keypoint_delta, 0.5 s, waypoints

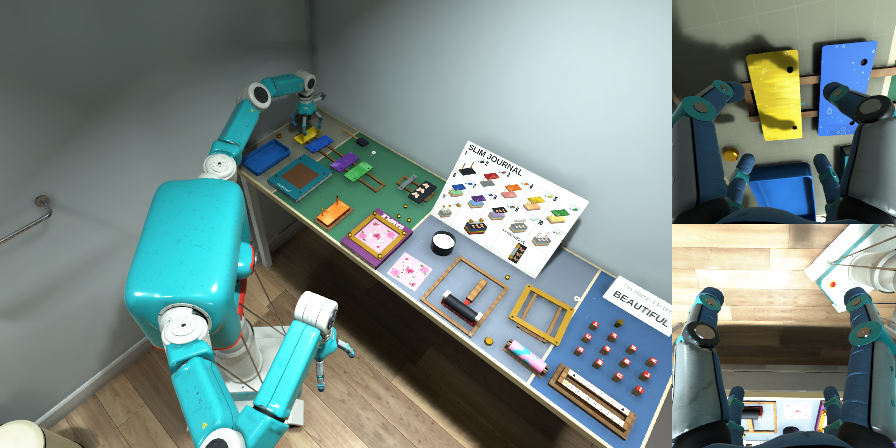R -42 946 375, 1 100 -1, -4 1 100, 126, tips 0 -73 123, 72 0 123, 0 72 123, -72 0 123. L -132 1120 1468, -1 100 0, 99 1 -14, 93, tips 0 53 123, 53 0 123, 0 -53 123, -54 0 123. Base. Camera 1194, 0 77 63, 100 1 0

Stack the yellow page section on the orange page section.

R500500500 L498535505506499514495499490t500501500i500500500m500500500r500500500 B500500500
